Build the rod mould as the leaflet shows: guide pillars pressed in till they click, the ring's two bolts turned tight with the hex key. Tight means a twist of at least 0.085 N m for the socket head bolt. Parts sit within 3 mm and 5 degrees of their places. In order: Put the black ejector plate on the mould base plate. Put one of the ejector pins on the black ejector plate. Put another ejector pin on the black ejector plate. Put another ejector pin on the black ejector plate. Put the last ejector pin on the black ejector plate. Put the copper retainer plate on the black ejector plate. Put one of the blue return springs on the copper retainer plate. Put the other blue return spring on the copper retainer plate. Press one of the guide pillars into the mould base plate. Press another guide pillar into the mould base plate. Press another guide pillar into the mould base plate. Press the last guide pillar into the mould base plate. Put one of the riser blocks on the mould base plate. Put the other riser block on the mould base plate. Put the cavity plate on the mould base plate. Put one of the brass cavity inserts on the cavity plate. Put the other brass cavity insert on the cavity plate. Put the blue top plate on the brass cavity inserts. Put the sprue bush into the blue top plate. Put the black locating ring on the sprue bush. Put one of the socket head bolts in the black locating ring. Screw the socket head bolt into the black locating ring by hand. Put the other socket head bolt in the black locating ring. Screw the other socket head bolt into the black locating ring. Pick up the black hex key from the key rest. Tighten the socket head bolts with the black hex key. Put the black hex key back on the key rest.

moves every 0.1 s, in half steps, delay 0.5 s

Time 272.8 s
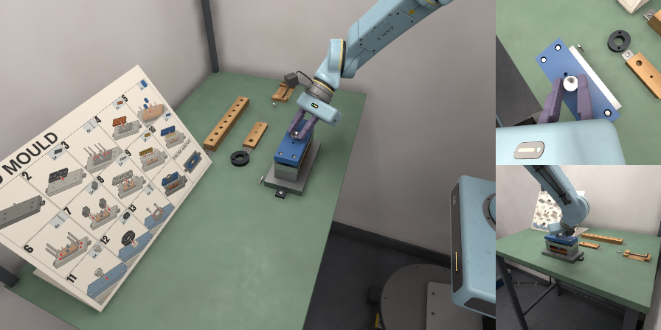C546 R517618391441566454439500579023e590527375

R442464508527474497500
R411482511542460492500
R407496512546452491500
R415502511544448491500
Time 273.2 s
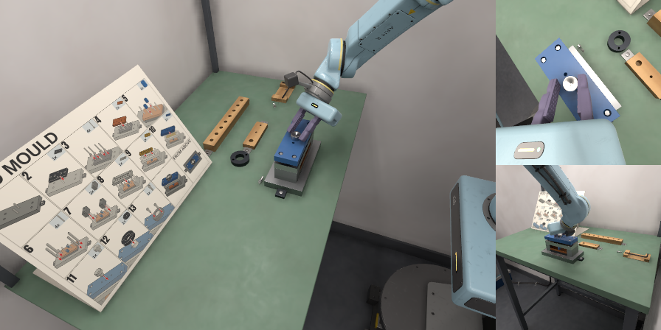C546 R517618391441566454439500579029e590527374

R422510510539448489500
R427518508536448488500
R438530508529450487500
R447538504525452487500
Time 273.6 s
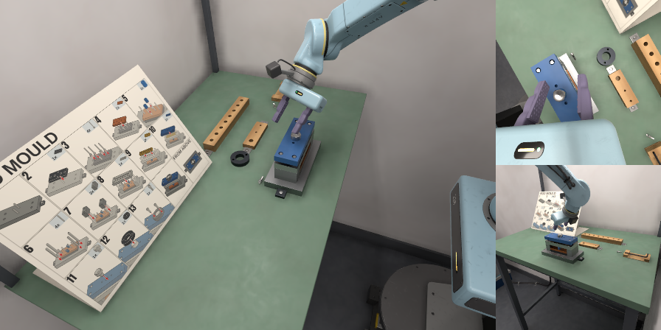C546 R506610393450576458426488566054e585529371

R455554502522450486500
R465572500521446484500
R478582499518450486500
R489576494510462489500
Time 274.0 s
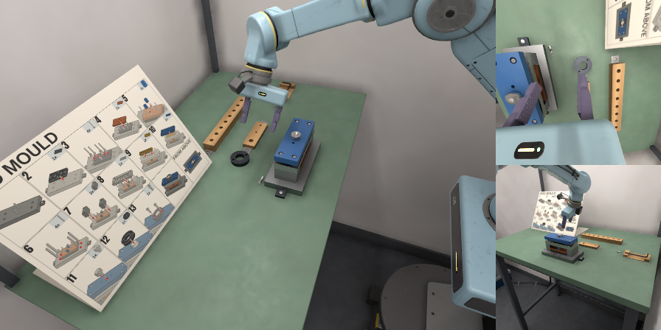C546 R488612395473591468405481526061e569544371

R498556495505478491500
R501532497503490497500
R502512499
hold
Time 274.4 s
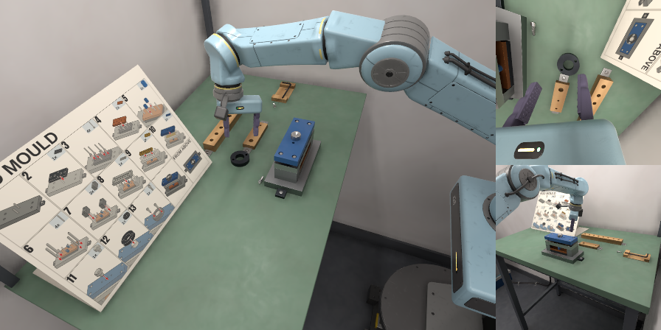C546 R479624396495598479401492485061e555567373

hold
hold
hold
hold
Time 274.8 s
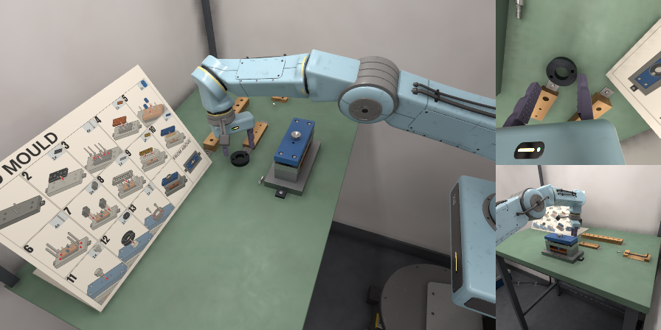C546 R477636395506599484406500465061e550580372

R502516499
R503530497
R500532496
R501524497
hold
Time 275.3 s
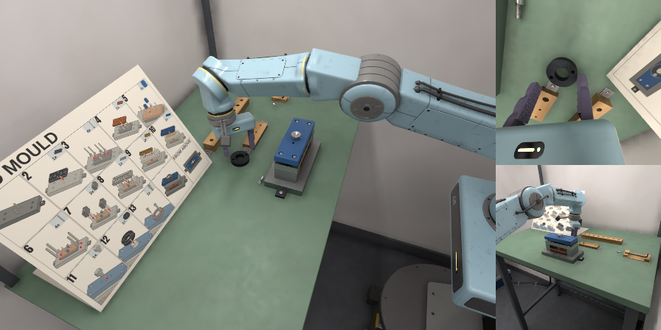C546 R477637395505599484406499466061e550580372

R503502501
hold
R501500502502500499460
R500500500502500499460
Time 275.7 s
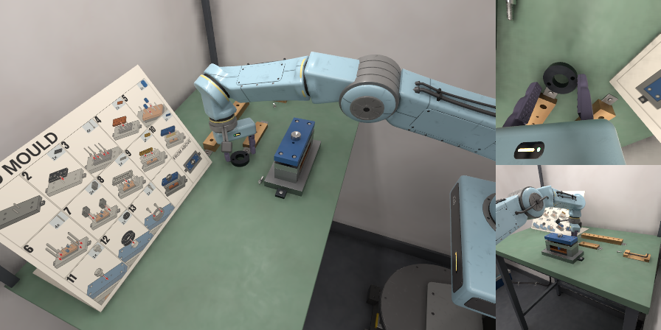C546 R478641394505599484406499466061e550580372

R499500498500500500460
R500500500500500500490
R500500500500500500490
R500500500500500500490
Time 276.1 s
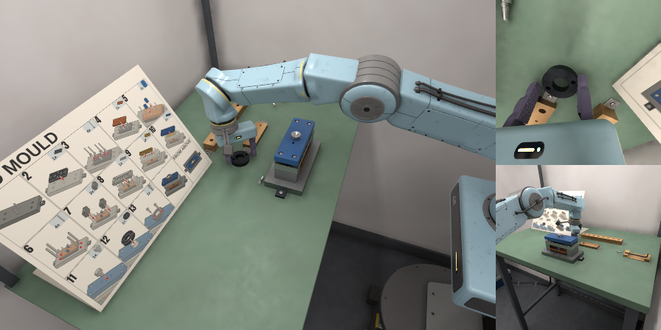C546 R478643394505599484406499466061e550580371

hold
hold
hold
hold
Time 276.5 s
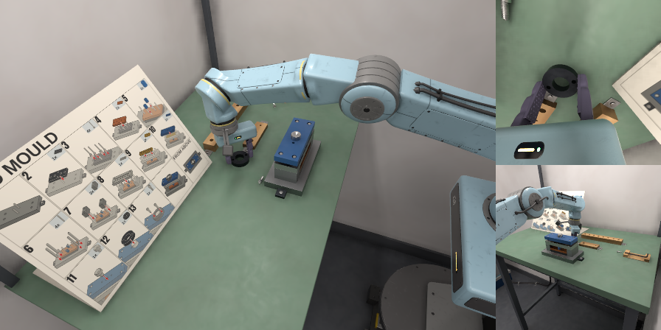C546 R478643394505599485406500466051e550580371

R500480500
R502454499500496500500
R510426498500486500500
R520412496500476500500
R527404492500470500500
R535404491502464499500
R549414487502460499500
R564430483500460500500
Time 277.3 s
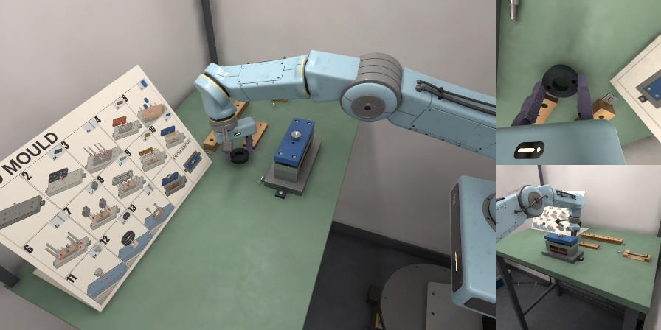C546 R478638394505599485407500464051e550578371

R576458480500462500500
R583482479501466497500
R586498477501468497500
R589506474499470498500
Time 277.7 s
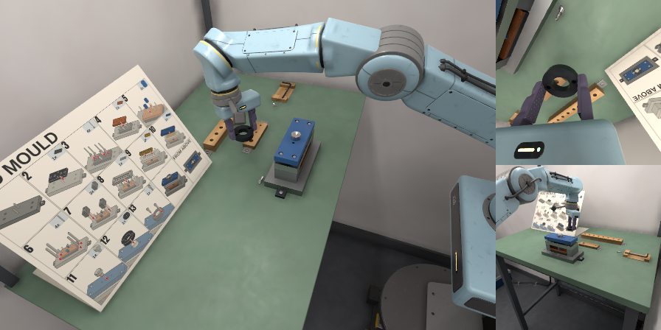C546 R484618393508599487417500445051e555564369

R577516477499476498500
R553528486501484497500
R525528493501492497500
R509518496500496500500
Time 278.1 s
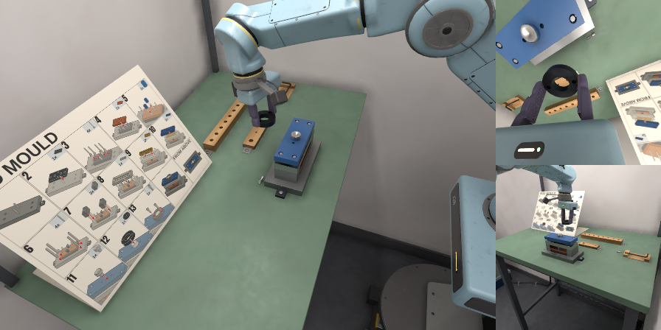C546 R500608389512599490436500423051e568543364

R502506499
hold
hold
hold
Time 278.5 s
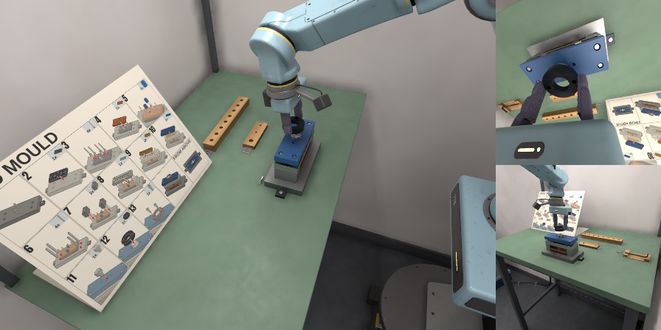C546 R516612384514599492451500413051e579531360

hold
hold
hold
R500500500
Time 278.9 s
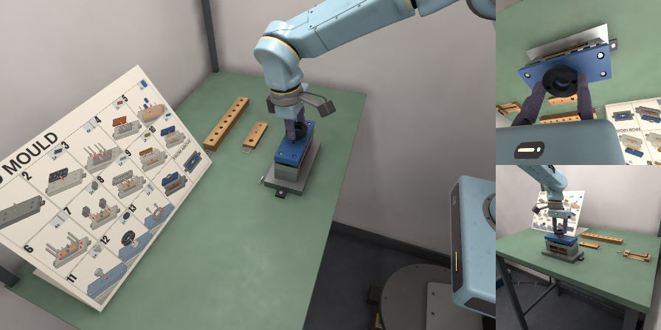C546 R517615384514599493453500412051e579531360

R500504500
R500506500
R500508500
R500508500
R500508500
R500508500
R501508502
R501508502
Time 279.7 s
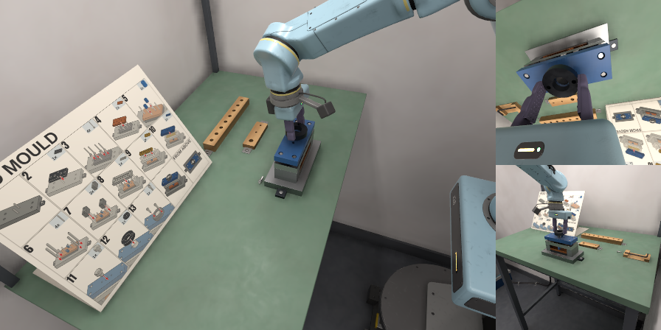C546 R517616384514599492453500412051e578531360

R500508500
R500508500
hold
R500504500
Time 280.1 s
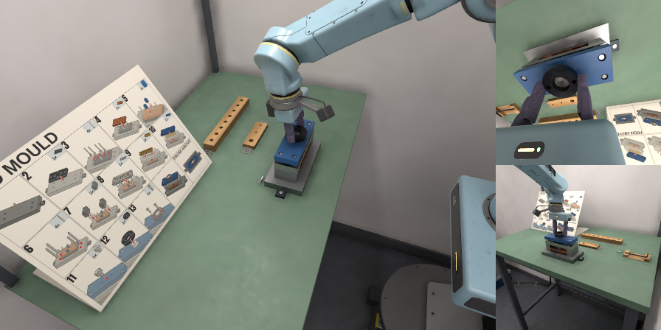C546 R517618384514599493453500412051e578532361

hold
hold
R500500500
hold
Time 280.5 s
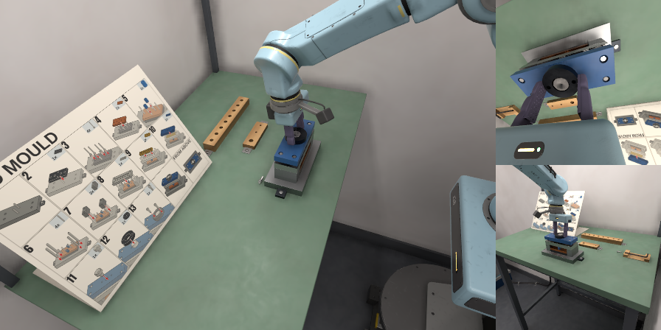C546 R517619384514599493453500412051e577532361

hold
hold
R500500500500500500510
R500500500500500500506
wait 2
R500498500
R499482498
R495466498500500500475
R466462491500498500500
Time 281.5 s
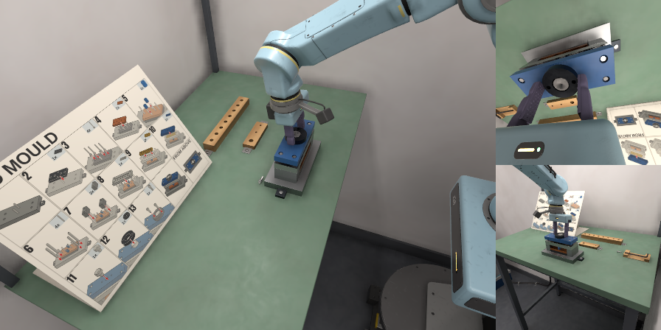C546 R517619384514599493453500412057e577532361

R430466485500496500500
R408482479499494498500
R403500477500492500500
R413532477500492500500
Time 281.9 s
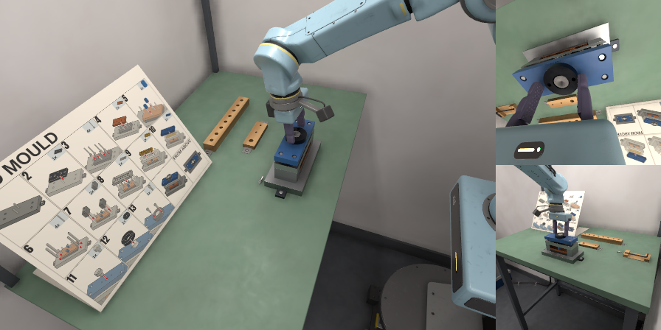C546 R517617384514599493453500412055e578532361

R434560474500494500500
R468582481500494500500
R498592486498494501500
R516578491498496501500
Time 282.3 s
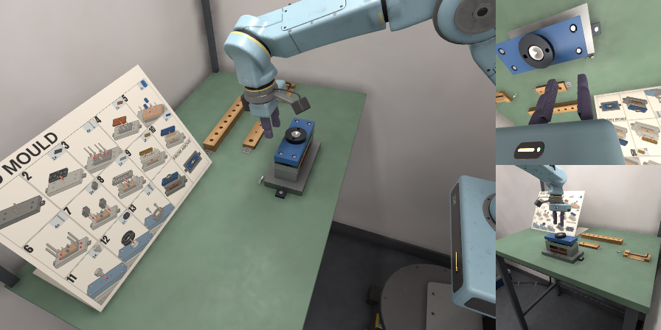C546 R501610380515599493456500410032e571538360

R517558495500496500500
R514536496
R508518499
hold
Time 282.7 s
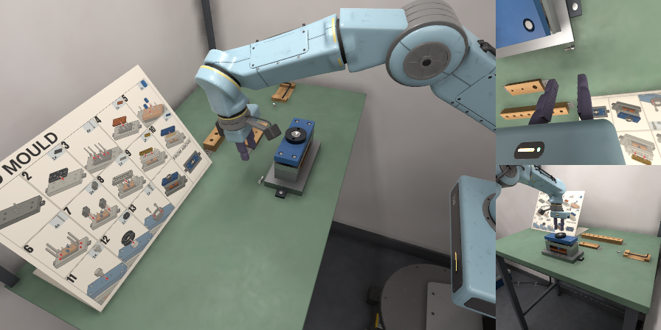C546 R490625376516599494461501408032e559553359

hold
hold
hold
hold
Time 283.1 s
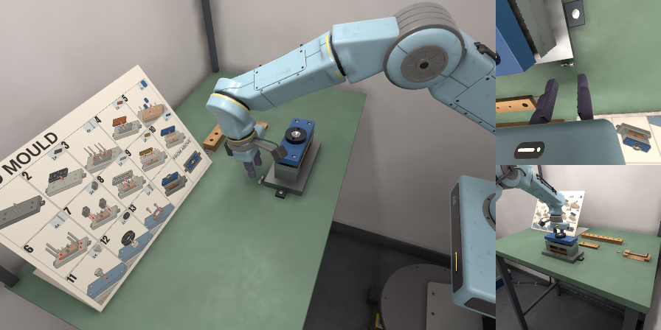C546 R493636375516599494463500407032e558555359

R507518501
R513534501
R514536498
R512528497
R506514499
R502504504
hold
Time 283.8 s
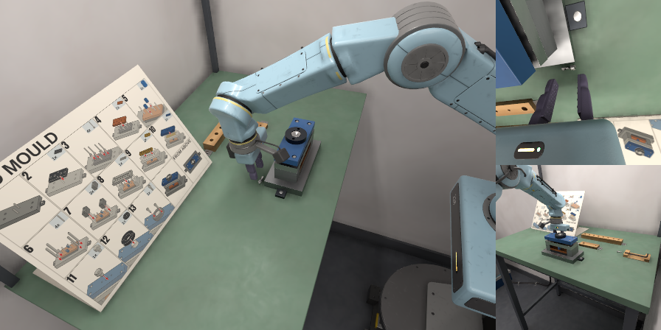C546 R495639375516599494463500407032e558555359

R501500502500500500468
hold
hold
hold
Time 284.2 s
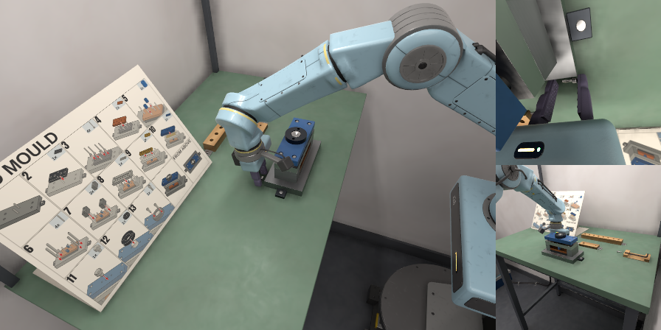C546 R496644375516599494463500407032e558555360

hold
hold
hold
hold
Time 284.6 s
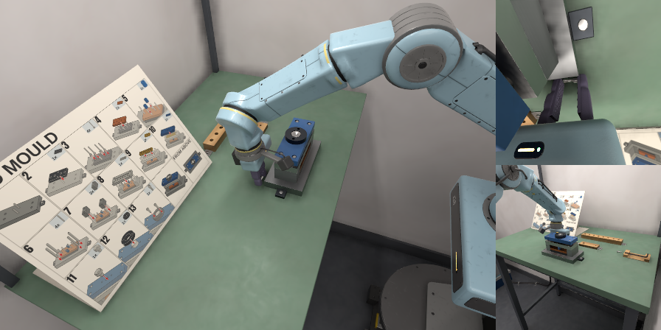C546 R497644375516599494463500407023e558555360

R490494502
R480490504
R473494508
R473500508
R479506507
R488508503
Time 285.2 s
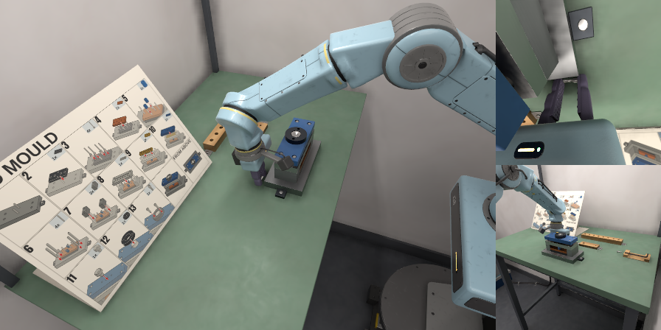C546 R496643375516599494463500407022e558555360

R496506502
R498502501
hold
hold
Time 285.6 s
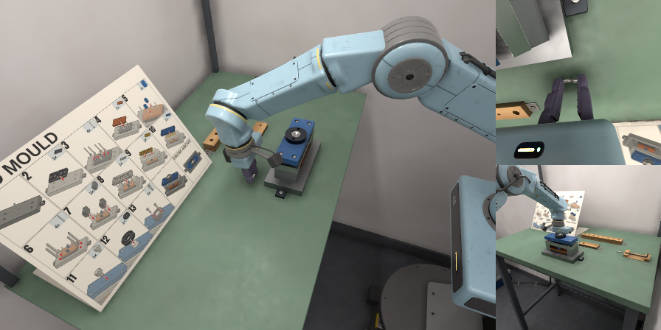C546 R491643377516599494463500407022e555560360

R500500500500500500510
R500500500500500500506
hold
hold
R500492500503498501500
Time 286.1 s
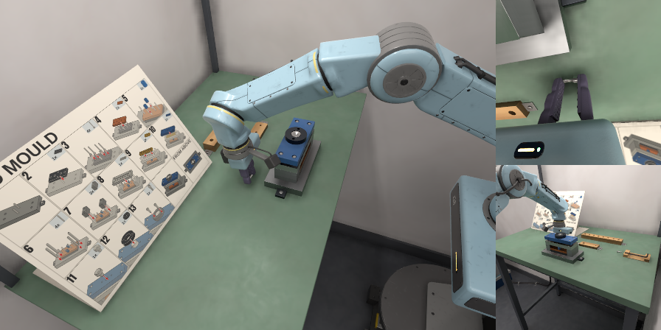C546 R490644377516599494463500407022e554562361

R499476498503494501500
R500470496504480500487
R501480497510458498500
R501490497513444494500
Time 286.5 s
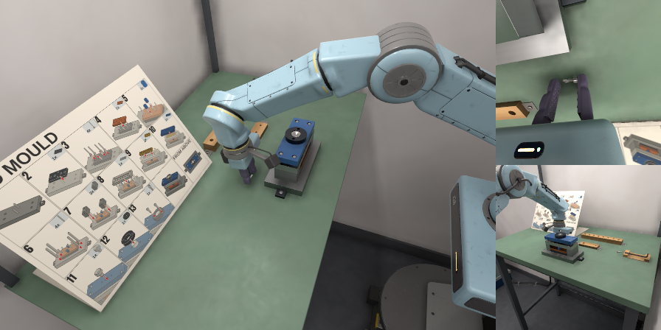C546 R490644377516599494463500407028e554562361

R501492497513438494500
R502492499514436492500
R502492499514438487500
R501494497513438485500
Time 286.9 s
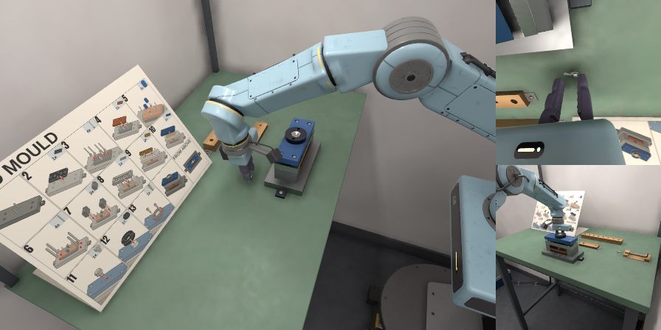C546 R490639377516599499474503404017e555560360

R503494497512440484500
R503492497513440479500
R501494497514442476500
R501496497513444475500
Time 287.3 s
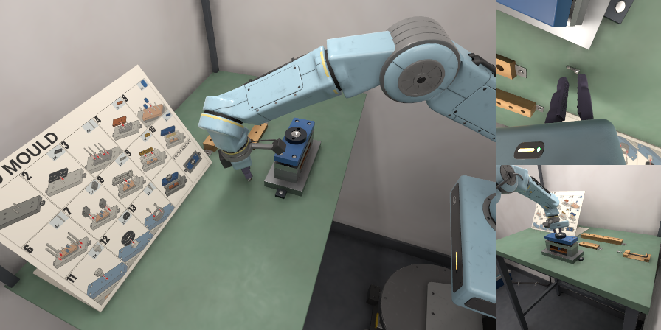C546 R490637376518597518522514403015e555558355

R503494497512446473500
R503498497510454474500
R504504498508464479500
R503508501507476486500
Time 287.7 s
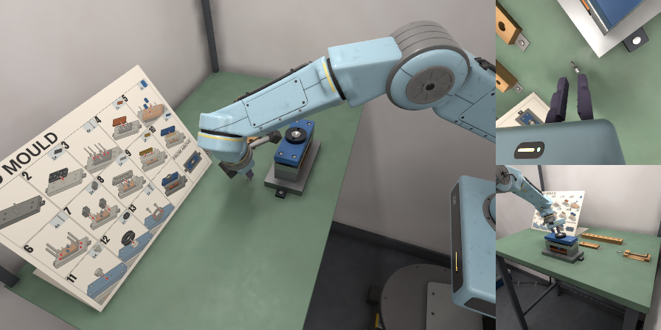C546 R490635376520591535564515425015e555557350

R502508504
R501508502499498498500
hold
hold
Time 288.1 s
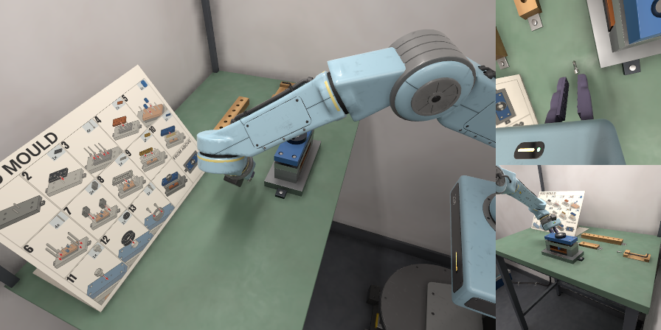C546 R491635375521584551590505456015e554558344

hold
hold
hold
R501514506500502500500
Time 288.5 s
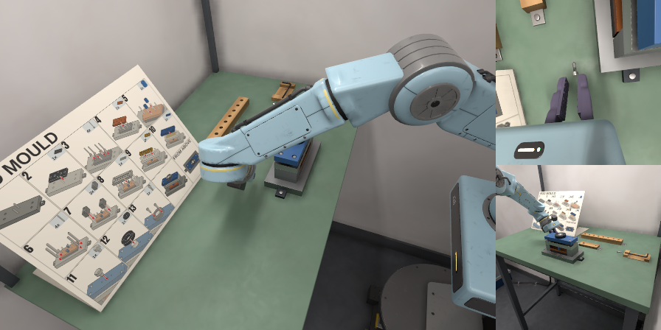C546 R491636376521582554593501463015e554559343

R503528512
R504530514
R504524509
R500512504
R496504502
hold
